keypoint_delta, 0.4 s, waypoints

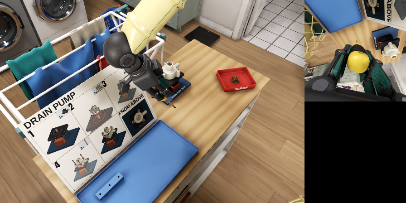R 30 565 506, 45 86 23, -19 -15 97, 30. Camera 817, 0 78 63, 100 0 0

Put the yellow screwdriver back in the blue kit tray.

R472573381528468559500478530
